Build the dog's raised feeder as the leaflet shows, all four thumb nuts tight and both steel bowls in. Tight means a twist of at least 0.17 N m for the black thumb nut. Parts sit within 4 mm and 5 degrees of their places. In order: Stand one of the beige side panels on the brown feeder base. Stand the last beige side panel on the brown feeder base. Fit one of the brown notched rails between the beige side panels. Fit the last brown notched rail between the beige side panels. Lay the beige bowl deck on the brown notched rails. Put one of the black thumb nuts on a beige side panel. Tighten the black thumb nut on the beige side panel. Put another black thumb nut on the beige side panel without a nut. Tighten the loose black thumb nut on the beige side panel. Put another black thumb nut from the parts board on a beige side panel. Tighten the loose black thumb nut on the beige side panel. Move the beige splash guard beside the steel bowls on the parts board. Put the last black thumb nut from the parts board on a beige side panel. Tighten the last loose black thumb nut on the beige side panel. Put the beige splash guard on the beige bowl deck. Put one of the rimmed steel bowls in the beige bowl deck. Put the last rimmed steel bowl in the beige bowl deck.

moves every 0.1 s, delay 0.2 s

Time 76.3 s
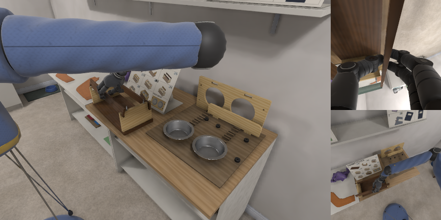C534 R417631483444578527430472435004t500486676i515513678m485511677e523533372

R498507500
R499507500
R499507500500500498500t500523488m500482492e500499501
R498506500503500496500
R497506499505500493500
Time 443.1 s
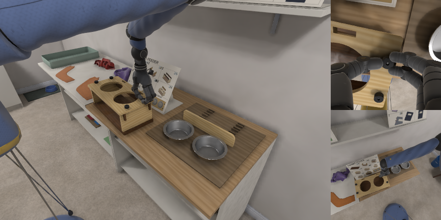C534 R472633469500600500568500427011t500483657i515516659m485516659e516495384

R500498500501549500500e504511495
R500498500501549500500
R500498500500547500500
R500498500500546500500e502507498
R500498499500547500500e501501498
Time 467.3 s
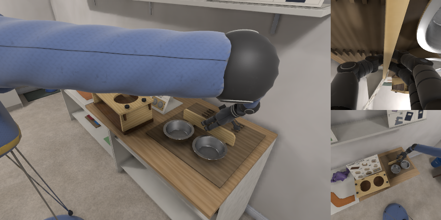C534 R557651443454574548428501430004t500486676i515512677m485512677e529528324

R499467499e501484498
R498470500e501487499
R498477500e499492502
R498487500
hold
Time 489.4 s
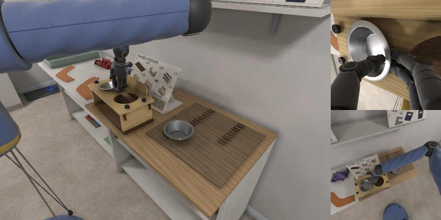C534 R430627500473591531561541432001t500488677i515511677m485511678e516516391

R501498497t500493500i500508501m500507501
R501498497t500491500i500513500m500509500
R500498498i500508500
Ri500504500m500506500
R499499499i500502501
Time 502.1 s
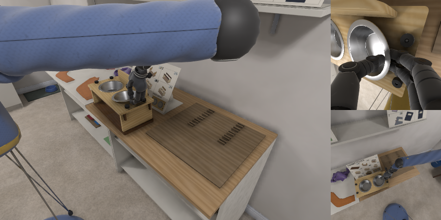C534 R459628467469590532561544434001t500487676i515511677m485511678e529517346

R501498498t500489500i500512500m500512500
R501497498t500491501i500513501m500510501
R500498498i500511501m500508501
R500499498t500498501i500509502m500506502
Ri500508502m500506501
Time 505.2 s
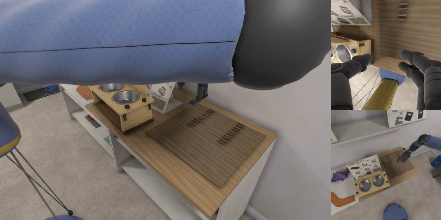C534 R526602434469590531561544434060t500458677i515540678m485540678e525509301

hold
hold
hold
hold
hold
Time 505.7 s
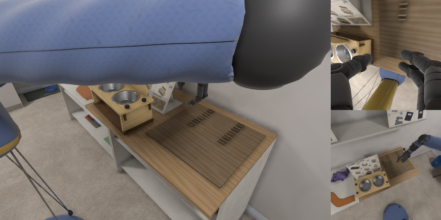C534 R526602434469590531561543434060t500458677i515540678m485540678e525509301

done
